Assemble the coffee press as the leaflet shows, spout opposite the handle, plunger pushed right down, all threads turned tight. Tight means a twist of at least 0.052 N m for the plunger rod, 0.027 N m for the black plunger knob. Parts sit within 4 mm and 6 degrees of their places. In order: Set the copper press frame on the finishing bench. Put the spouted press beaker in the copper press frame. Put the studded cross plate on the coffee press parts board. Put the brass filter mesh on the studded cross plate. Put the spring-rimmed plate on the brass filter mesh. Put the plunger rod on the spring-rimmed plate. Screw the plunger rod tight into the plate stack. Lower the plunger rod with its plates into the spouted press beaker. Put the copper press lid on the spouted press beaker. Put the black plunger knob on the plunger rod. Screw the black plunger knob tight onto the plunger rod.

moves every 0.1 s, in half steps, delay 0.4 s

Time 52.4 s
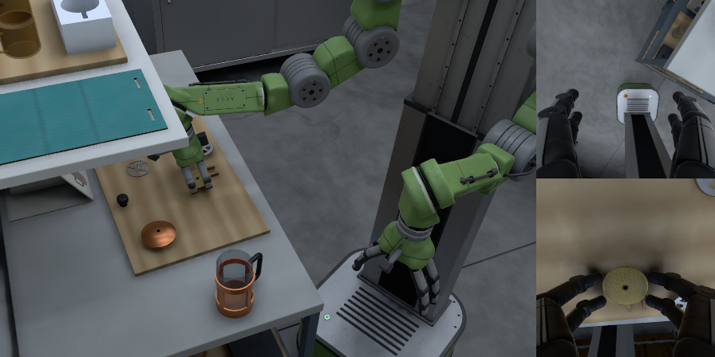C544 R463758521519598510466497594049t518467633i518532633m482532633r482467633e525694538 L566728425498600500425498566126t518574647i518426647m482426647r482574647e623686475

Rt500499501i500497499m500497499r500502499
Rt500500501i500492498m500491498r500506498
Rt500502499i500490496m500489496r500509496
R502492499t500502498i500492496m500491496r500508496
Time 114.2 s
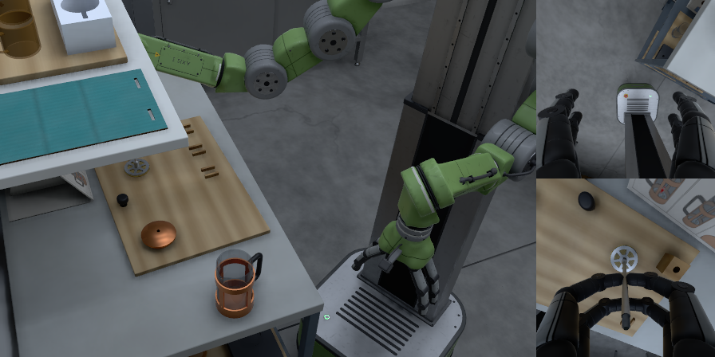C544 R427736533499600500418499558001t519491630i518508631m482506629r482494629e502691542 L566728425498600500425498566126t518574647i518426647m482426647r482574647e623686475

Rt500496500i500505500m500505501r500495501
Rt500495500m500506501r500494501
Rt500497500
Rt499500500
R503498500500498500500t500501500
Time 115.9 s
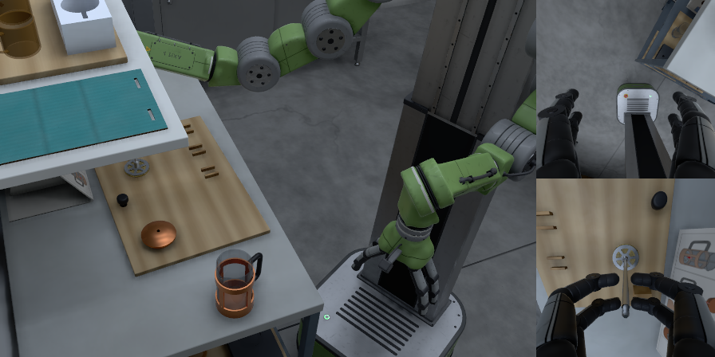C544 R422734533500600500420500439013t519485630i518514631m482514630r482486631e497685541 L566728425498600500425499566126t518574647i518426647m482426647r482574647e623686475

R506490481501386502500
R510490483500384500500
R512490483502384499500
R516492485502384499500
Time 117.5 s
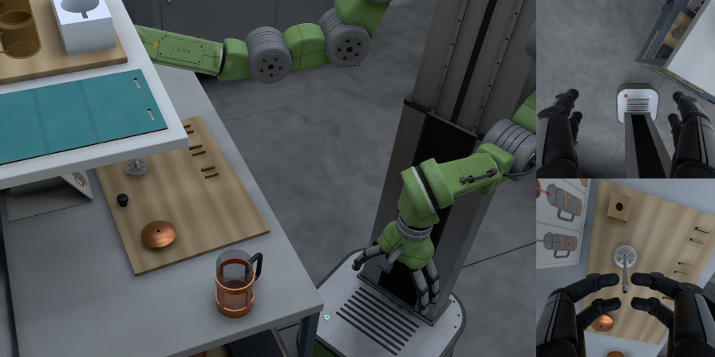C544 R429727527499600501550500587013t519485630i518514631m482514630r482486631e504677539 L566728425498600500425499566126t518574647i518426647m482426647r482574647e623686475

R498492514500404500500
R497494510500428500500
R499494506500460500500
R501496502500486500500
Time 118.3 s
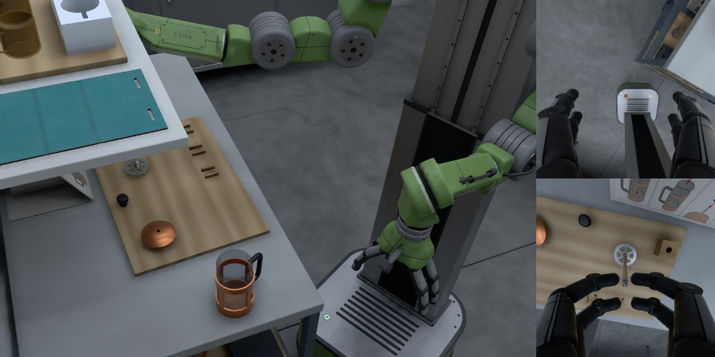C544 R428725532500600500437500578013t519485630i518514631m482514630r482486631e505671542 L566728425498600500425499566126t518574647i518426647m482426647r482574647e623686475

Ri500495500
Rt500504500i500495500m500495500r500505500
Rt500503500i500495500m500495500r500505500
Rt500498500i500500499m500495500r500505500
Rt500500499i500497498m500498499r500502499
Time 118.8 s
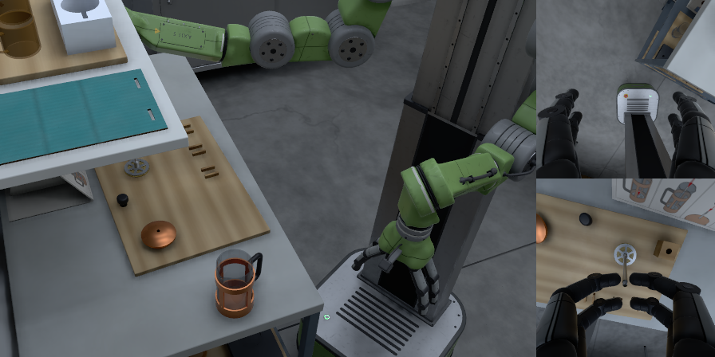C544 R428725532500600500437500577005t519489630i518511631m482511630r482489631e505671542 L566728425498600500425499566126t518574647i518426647m482426647r482574647e623686475

Rt500507495i500488492m500490493r500510493
Rt500514491i500480486m500482486r500518485
Rt500516489i500478483m500479483r500521483
Ri500478484
R503500500i500477483m500480485r500521485
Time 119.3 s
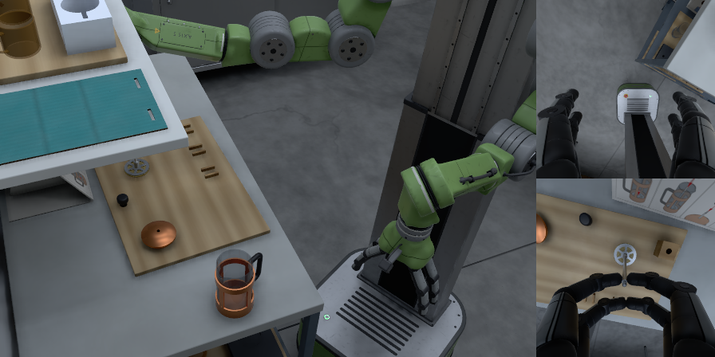C544 R428725532500600500437500578002t519490630i518508630m482506630r482494630e505671542 L566728425498600500425499566126t518574647i518426647m482426647r482574647e623686475

R503506500
R506506498500520500500
R509506496500544500500
R510506490500574500500
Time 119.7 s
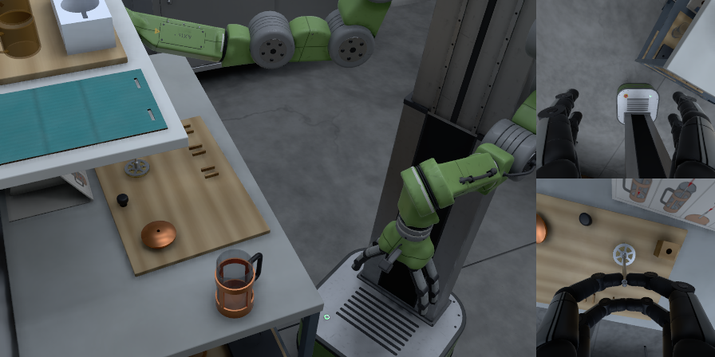C544 R428725532500600500437500578001t519491630i518508630m482505628r482495629e505671542 L566728425498600500425499566126t518574647i518426647m482426647r482574647e623686475

R508506487499600498500
R505508484499612498500
R501508482499616498500
R497508482499618498500
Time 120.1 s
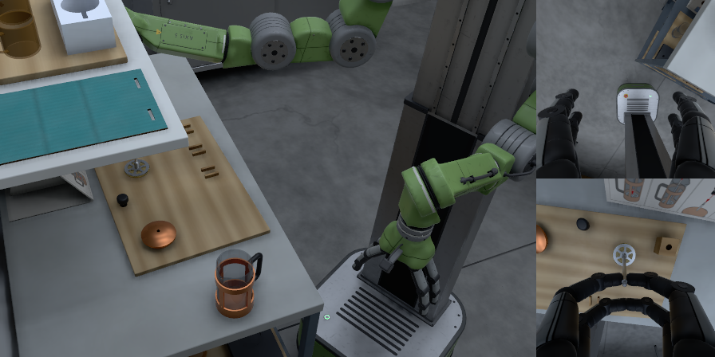C544 R429725531499600500455500589001t519491630i518508630m482505629r482495629e506673541 L566728425498600500425498566126t518574647i518426647m482426647r482574647e623686475

R494508485499616498500
R490508487499616498500
R487508492499616498500
R485510494499616498500
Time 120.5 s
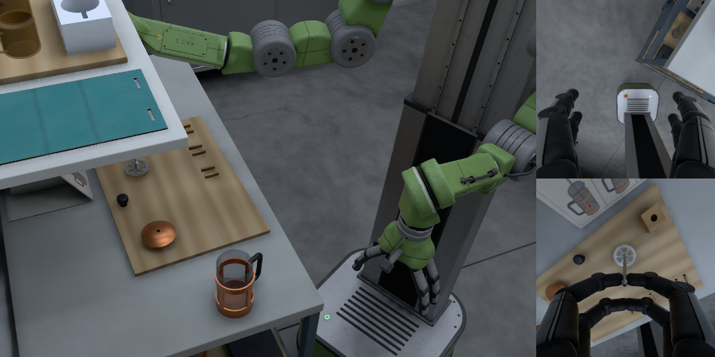C544 R429725527499600500534500594001t519491629i518508630m482505629r482495629e504676539 L566728425498600500425498566126t518574647i518426647m482426647r482574647e623686475

R483510498499618498500
R484510502497616500500
R483510508497616500500
R484510512498616501500
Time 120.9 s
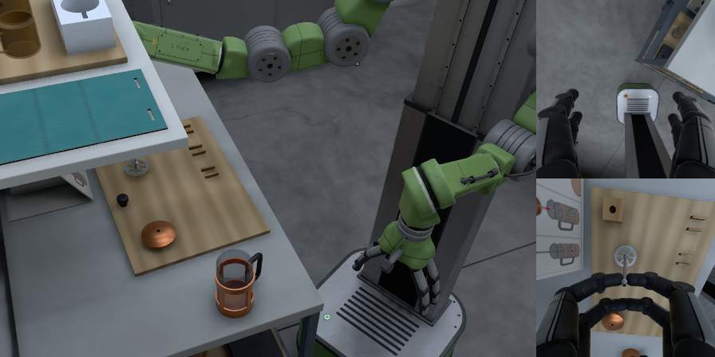C544 R426725525499600501593501536001t519491629i518508630m482505629r482495629e501678538 L566728425498600500425498566126t518574647i518426647m482426647r482574647e623686475

R488510517500616500500
R492510519497616500500
R494510519498618501500
R498510521498618501500
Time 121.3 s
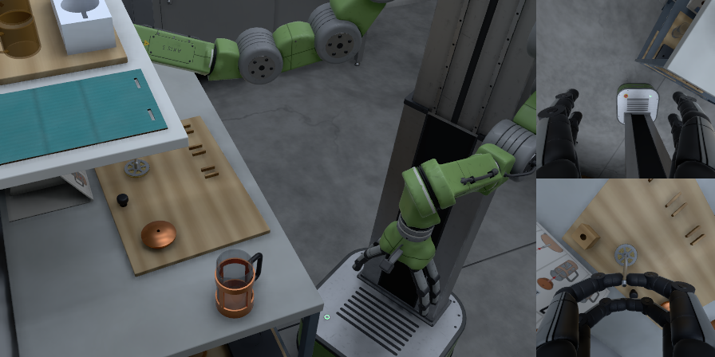C544 R422725525500600500588501453001t519491629i518508630m482505629r482495629e496679537 L566728425498600500425498566126t518574647i518426647m482426647r482574647e623686475

R504512522498616501500
R506512521500616500500
R510512520500618500500
R514512519500616500500
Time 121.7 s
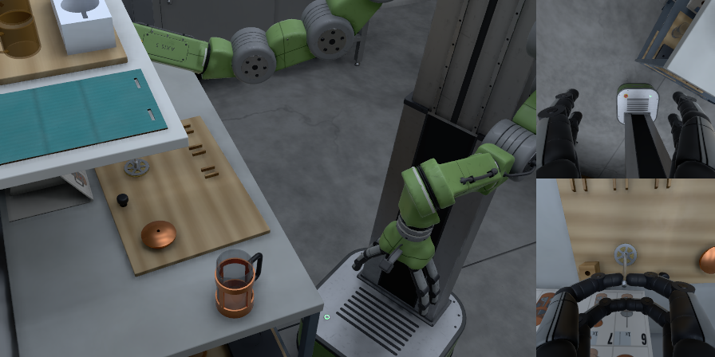C544 R420725528500600501522501403001t519491629i518508629m482505629r482495629e494680539 L566728425498600500425498566126t518574647i518426647m482426647r482574647e623686475

R519512516500616500500
R518512511500608500500
R519510508500596500500
R518510504500580500500
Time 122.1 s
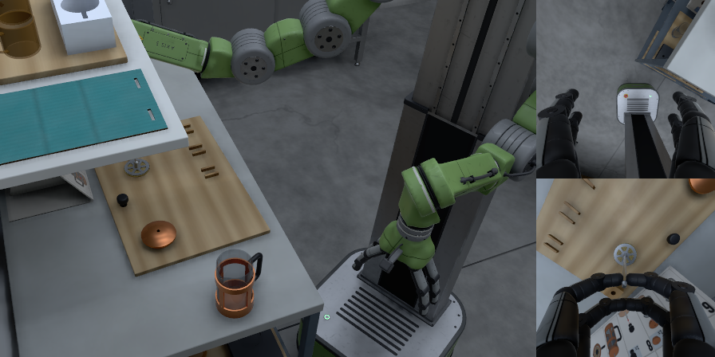C544 R420726532500600500441500419001t519491629i518508629m482505629r482495629e495682541 L566728425498600500425498566126t518574647i518426647m482426647r482574647e623686475

R514512502502566499500
R513510500502550499500
R511510502502538499500
R508512501502522499500
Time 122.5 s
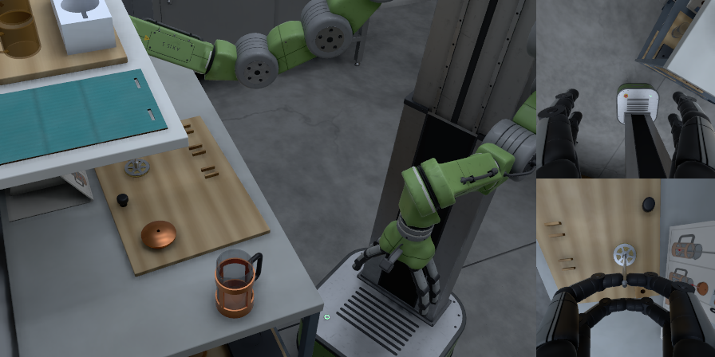C544 R424726534499600499401499486001t519491629i518508630m482505629r482495629e497686542 L566728425498600500425498566126t518574647i518426647m482426647r482574647e622686475

hold
hold
R504510502503502498500
hold
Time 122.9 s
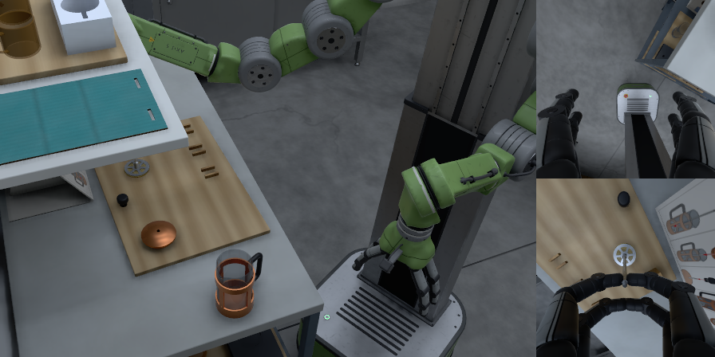C544 R425726534499600499401499513001t519491629i518508630m482505629r482495629e499687542 L566728425498600500425498566126t518574647i518426647m482426647r482574647e622686475

hold
R506510501502516499500
R510510500502532499500
R512510499502546499500
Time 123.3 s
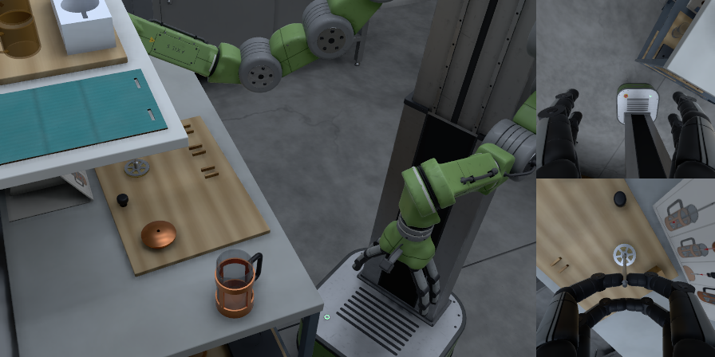C544 R425726534499600500401499515001t519491629i518508630m482505629r482495629e499687542 L566728425498600500425498566126t518574647i518426647m482426647r482574647e623686475

R512510499500552497500
R512510499500548497500
R509510498502540499500
R509510498502532499500
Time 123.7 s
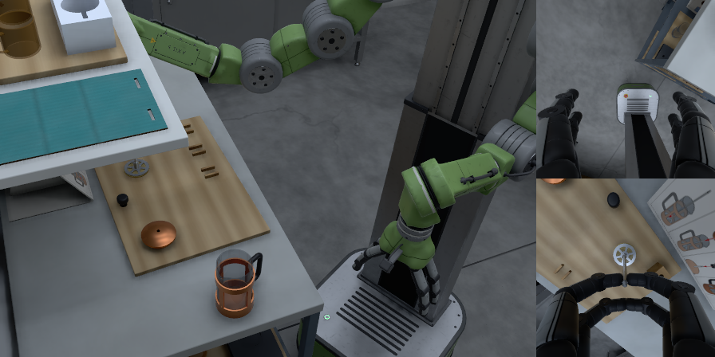C544 R426726534499600500406499534001t519491629i518508630m482505629r482495629e499688542 L566728425498600500425498566126t518574647i518426647m482426647r482574647e623686475

R507510500503524498500
hold
R504510502500504497500
R504510502500502497500
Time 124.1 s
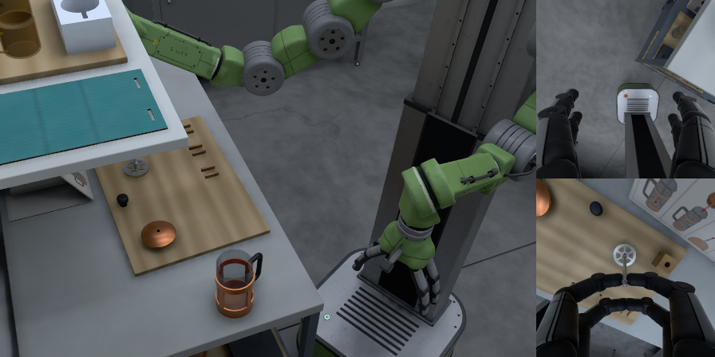C544 R427726533498600499422499562001t519491629i518508630m482505629r482495629e500690542 L566728425498600500425498566126t518574647i518426647m482426647r482574647e623686475

hold
R501500502500500500500
hold
hold
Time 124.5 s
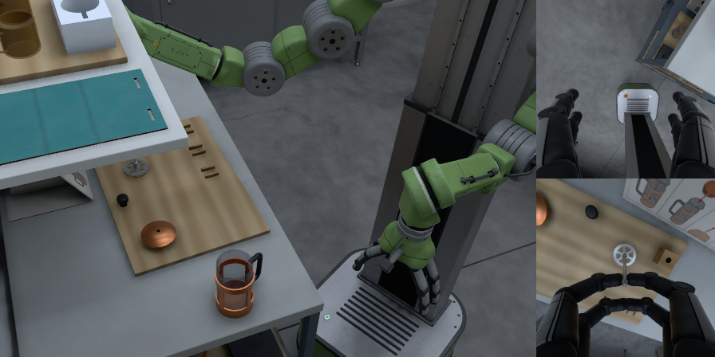C544 R428726533499600499424499565001t519491629i518508630m482505629r482495629e500690541 L566728425498600500425498566126t518574647i518426647m482426647r482574647e623686475

R503500500
hold
R503498500500500500500t499515490i501476482r500521484
hold
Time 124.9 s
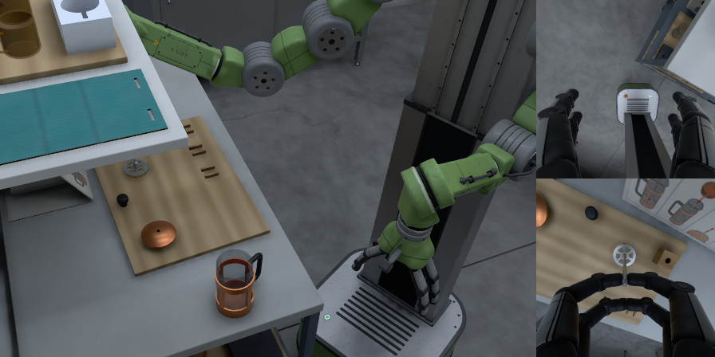C544 R427726533498600499424499564001t519491629i518508630m482505629r482495629e500690542 L566728425498600500425499566126t518574647i518426647m482426647r482574647e623686475

Rm500481485r500520484
Rr500519484
Rt500511493i500481487m500486489r500514489
Rt500504498i500493496m500497497r500503497
Rt500499500i500500501m500503500r500497500
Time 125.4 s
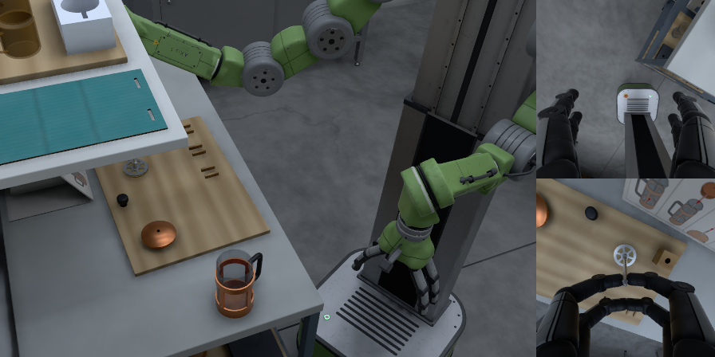C544 R427726533498600499424499565000t518492629i518508631m482505629r482495629e500690542 L566728425498600500425499566126t518574647i518426647m482426647r482574647e623686475

Rt500498500i500501500m500505501r500495501
Rt500498500i500502500m500505501
Rt500497500i500503499r500497500
Rt500495500i500506500m500505500r500494500
Rt500497501m500504501r500494501
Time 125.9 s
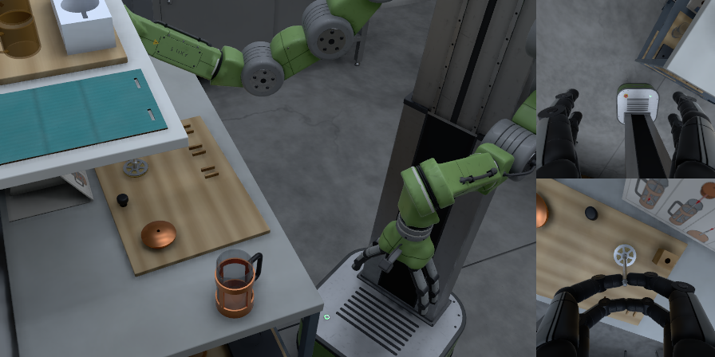C544 R427726533498600499424499565002t518490629i518509631m482508629r482492629e500690542 L566728425498600500425498566126t518574647i518426647m482426647r482574647e623686475

Ri500503500
Rt501500501m500502501r500498501
hold
R504498499502500499500
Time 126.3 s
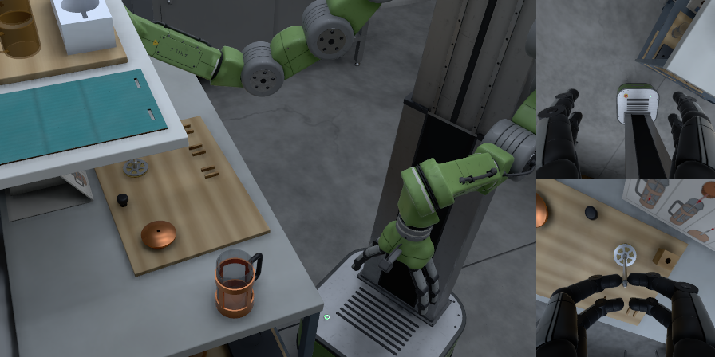C544 R427726533498600499424499564010t518486630i518513631m482513629r482487629e500690542 L566728425498600500425499566126t518574647i518426647m482426647r482574647e623686475

R505500496503500498500
R502494493
R501490494m500499500r500501500
hold
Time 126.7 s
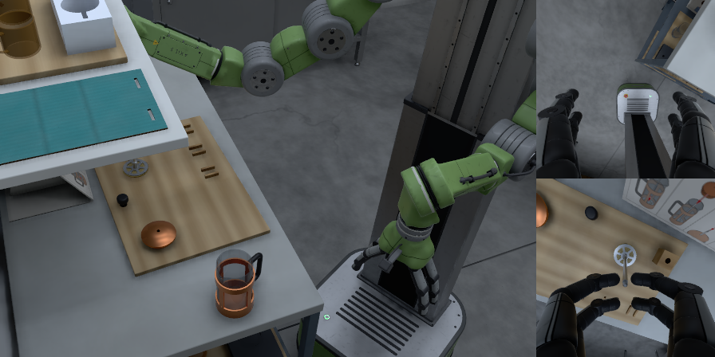C544 R427726533499600499424499565012t519486631i518514631m482515630r482485630e500690541 L566728425498600500425499566126t518574647i518426647m482426647r482574647e623686475

R503496500
R503496500
hold
hold
